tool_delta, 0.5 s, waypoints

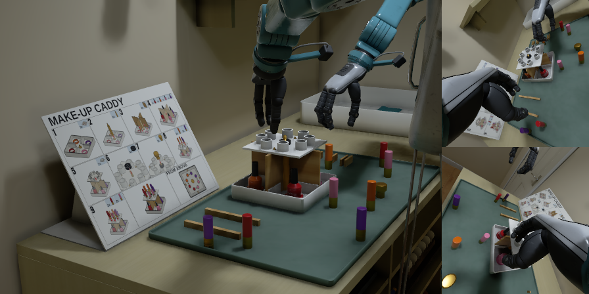R 270 371 1435, -1 100 -2, -92 -2 -39, 44, tips 15 18 124, 23 76 125, 7 76 125. L 87 303 1181, 0 100 0, 21 0 -98, 42, tips 15 -18 124, 23 -75 126, 6 -75 125. Base. Camera 562, -1 28 96, 100 2 0

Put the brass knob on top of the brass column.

R551413621502499492499t500500500i500500500m500500500 L500500500500500500501t500500500m500500500 B500500500
